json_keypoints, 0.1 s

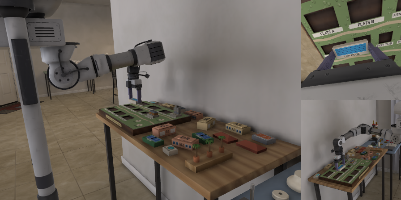R 669 306 905, 0 -1 -100, 1 -100 1, 99. Base. Camera 97 -851 1178, 49 84 -21, 86 -51 -5
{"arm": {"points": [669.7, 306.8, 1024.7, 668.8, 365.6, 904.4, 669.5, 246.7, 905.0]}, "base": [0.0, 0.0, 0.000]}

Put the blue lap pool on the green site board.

{"arm": {"points": [667.4, 350.2, 1009.4, 667.0, 405.0, 889.4, 667.7, 295.2, 889.5]}, "base": [-0.1, -0.1, 0.000]}
